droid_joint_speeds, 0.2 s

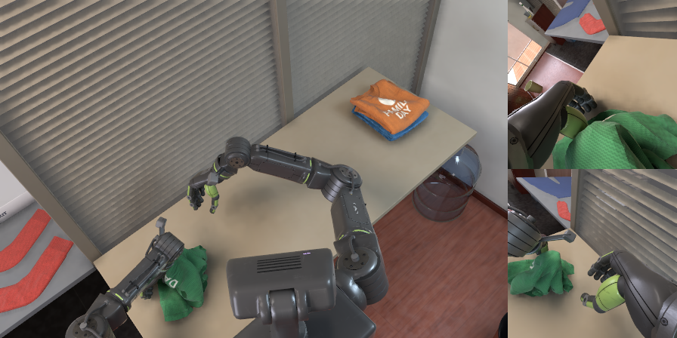R joints 66 39 -49 96 78 -77 27, 524 -107 184, -22 31 -93, 88 47 -5, 36, tips 15 22 124, 21 72 126, 4 72 126, -13 73 122, -27 75 109. L joints 83 19 -101 88 60 -99 135, 516 117 19, -3 -8 -100, -44 -89 8, 31, tips 15 -24 124, 21 -69 125, 4 -70 125, -13 -70 122, -28 -72 109. Torso joints 479. Base. Camera -203 141 1290, 52 -31 -79, -63 -77 -12

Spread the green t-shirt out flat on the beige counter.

[0.00, 0.00, 0.00, 0.00, 0.00, 0.00, 0.00, 0.63, 0.000, 0.000, 0.000, 0.000, 0.000, 0.000, 0.000, 0.000, 0.000, 0.000, 0.000, 0.000, 0.000, 0.000, 0.000, -0.03, -0.05, -0.04, -0.02, -0.04, -0.02, 0.04, 0.68, 0.000, 0.000, 0.000, 0.000, 0.000, 0.000, 0.000, 0.000, 0.000, 0.000, 0.000, 0.000, 0.000, 0.000, 0.000, 0.000, 0.000, 0.000, 0.00]
